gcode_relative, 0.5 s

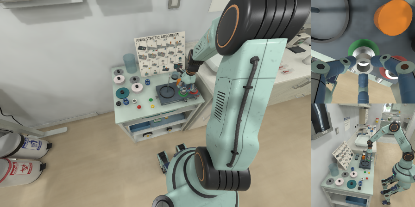R 418 -177 94, -1 0 -100, -13 -99 0, 27, tips 0 -22 146, 19 12 146, -18 11 146. Base. Head -20 59. Camera 37 186 681, 49 -18 -86, -34 -94 0

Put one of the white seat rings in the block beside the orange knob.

G91 G1 X-1.6 Y-0.8 Z-9.4 A0.1 B-0.1 C-0.5 S13.1
